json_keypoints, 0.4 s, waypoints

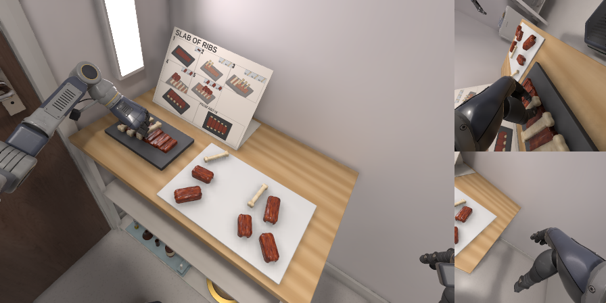R 445 -390 262, 0 0 -100, 100 0 0, 96, tips 15 -12 123, 21 106 124, 4 106 125, -13 107 122, -28 104 102. L 528 387 48, 38 -3 -92, 0 100 -4, 2, tips 14 -35 124, 16 -60 125, 6 -44 63, -10 -42 56, -22 -42 51. Base. Camera 155 -128 669, 59 29 -75, 56 -82 12
{"right": {"points": [445.4, -389.8, 381.6, 387.2, -389.5, 261.7, 503.2, -389.5, 261.5], "thumb": [14.9, -12.0, 123.1], "index": [21.1, 105.6, 124.2], "middle": [4.0, 106.3, 125.3], "ring": [-12.5, 106.7, 121.6], "little": [-28.1, 104.4, 102.2]}, "left": {"points": [482.6, 390.5, 159.0, 528.3, 397.5, 47.8, 528.4, 375.7, 48.5], "thumb": [14.2, -35.0, 124.2], "index": [15.5, -59.8, 125.3], "middle": [6.2, -44.0, 62.9], "ring": [-10.4, -42.2, 56.2], "little": [-21.9, -41.7, 50.8]}, "base": [0.0, 0.0, 0.000]}

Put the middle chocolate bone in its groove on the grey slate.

{"right": {"points": [445.4, -390.4, 381.5, 387.3, -390.2, 261.6, 503.3, -390.1, 261.5]}, "left": {"points": [482.6, 389.8, 158.1, 528.2, 397.4, 46.7, 528.3, 374.4, 47.6], "thumb": [14.3, -33.5, 124.3], "index": [15.2, -61.8, 125.6], "middle": [6.1, -44.0, 63.2], "ring": [-10.1, -42.0, 56.2], "little": [-21.2, -40.9, 51.5]}, "base": [-0.1, 0.0, 0.000]}
